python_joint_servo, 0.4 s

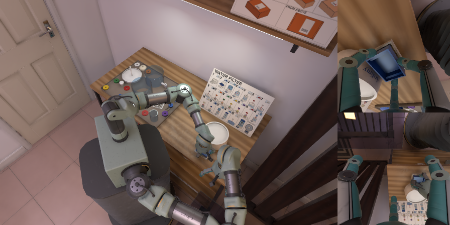R joints 99 54 -84 122 -120 122 117, 403 -250 238, 0 0 -100, 0 100 0, 142, tips 0 -82 147, 71 41 147, -71 41 147. L joints 83 6 -103 97 -136 102 -87, 451 -20 38, 11 12 -99, -85 -51 -15, 66, tips 0 18 144, 47 -24 146, -46 -24 147. Torso joints 342. Base. Camera 68 -513 1268, 19 56 -81, 94 -35 -2
right.servo_j([1.735, 0.943, -1.463, 2.136, -2.098, 2.134, 2.048])
right.gripper.move(0.142)
right.move_thumb(0.000, -0.082, 0.147)
right.move_index(0.071, 0.041, 0.147)
right.move_middle(-0.071, 0.041, 0.147)
left.servo_j([1.454, 0.101, -1.792, 1.686, -2.379, 1.789, -1.526])
left.gripper.move(0.066)
left.move_thumb(0.000, 0.018, 0.144)
left.move_index(0.047, -0.024, 0.146)
left.move_middle(-0.046, -0.024, 0.147)
torso.move(0.342)
base.move(0.000, 0.000, 0.000)

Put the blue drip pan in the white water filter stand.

left.servo_j([1.434, 0.113, -1.779, 1.681, -2.376, 1.763, -1.529])
left.gripper.move(0.050)
left.move_thumb(0.000, 0.015, 0.143)
left.move_index(0.031, -0.020, 0.145)
left.move_middle(-0.029, -0.021, 0.145)
